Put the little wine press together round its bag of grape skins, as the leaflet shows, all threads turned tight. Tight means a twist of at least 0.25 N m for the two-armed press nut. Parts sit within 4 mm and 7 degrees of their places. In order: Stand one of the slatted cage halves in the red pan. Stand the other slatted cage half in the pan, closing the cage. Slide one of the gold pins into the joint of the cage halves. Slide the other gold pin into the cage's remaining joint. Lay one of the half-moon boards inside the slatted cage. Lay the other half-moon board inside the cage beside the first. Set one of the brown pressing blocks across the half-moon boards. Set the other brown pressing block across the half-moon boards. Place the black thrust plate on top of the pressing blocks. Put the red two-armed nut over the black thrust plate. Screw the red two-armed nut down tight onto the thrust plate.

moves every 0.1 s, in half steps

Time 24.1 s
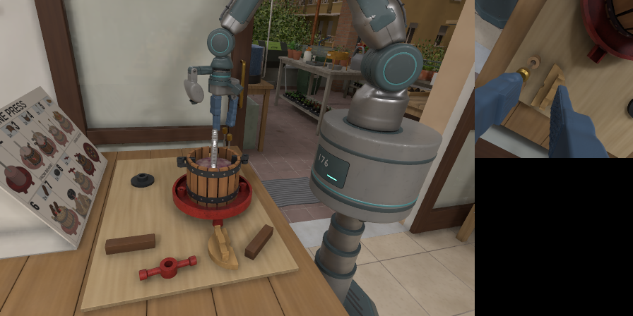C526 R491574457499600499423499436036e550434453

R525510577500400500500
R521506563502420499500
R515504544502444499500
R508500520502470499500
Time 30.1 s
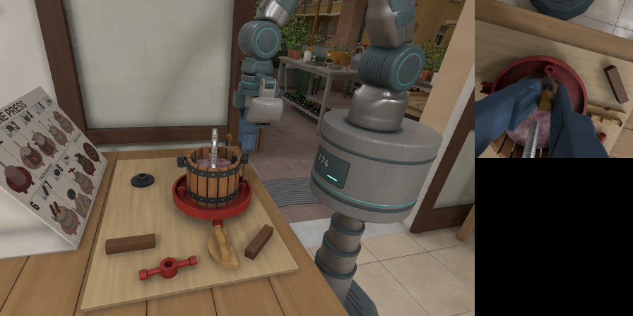C526 R513569407498600498525499403016e565427429

R502524500
R502520500
R502512500
R502506500
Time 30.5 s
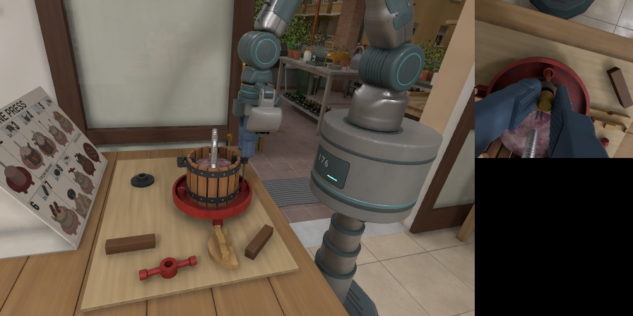C526 R513573406498600498525499403016e562429428

hold
R502500500
hold
hold
R502500500500500500510
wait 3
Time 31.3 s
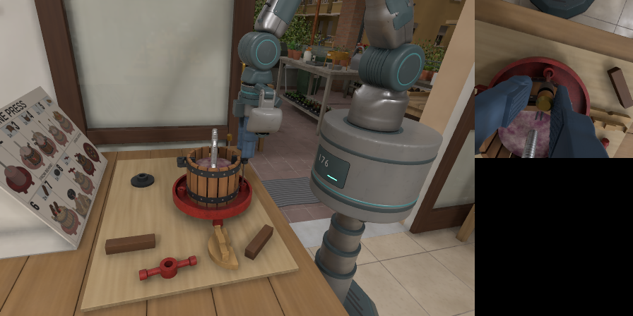C526 R513574406498600498525499403026e561429428

hold
hold
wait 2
R502476500
R501454502500500500510
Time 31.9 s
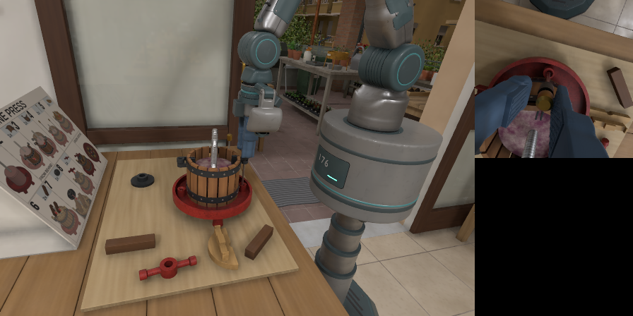C526 R513572406498600498525499403026e563428428

R498448518
R491460543500504500500
R481486576500506500500
R475512603500508498500
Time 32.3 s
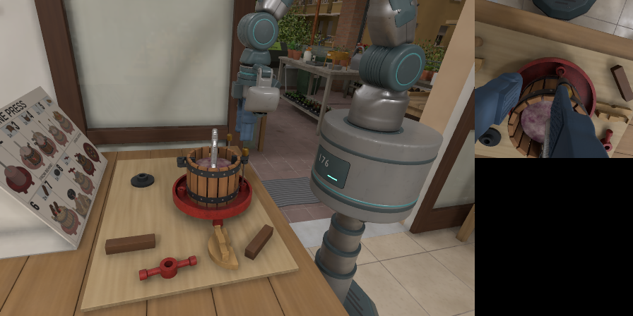C526 R511565415498600498522499403036e567425435

R471528619500510498500
R470534623502510498500
R473536621504510499500
R474536615504510499500
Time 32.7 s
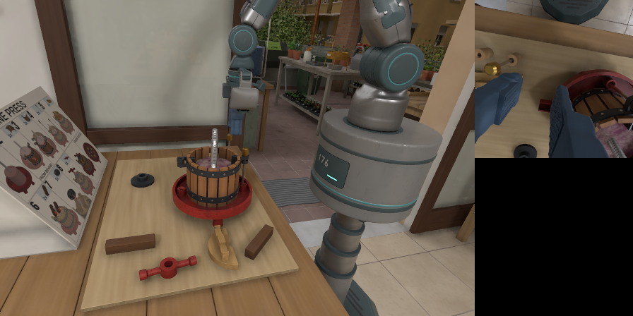C526 R504572441500600499515499401036e558429445

R480528592502508500500
R485520565502504500500
R494510534
hold
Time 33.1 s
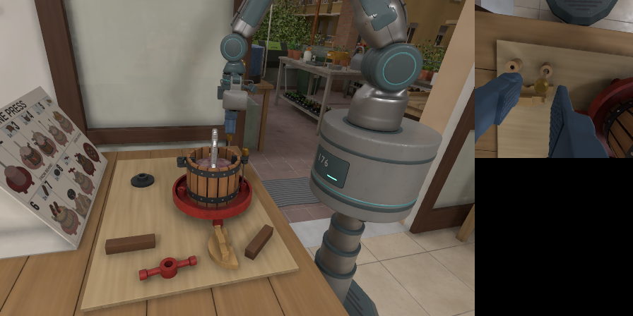C526 R500576456500600499512499401036e552433453

hold
hold
R502514500502502502500
R504532500
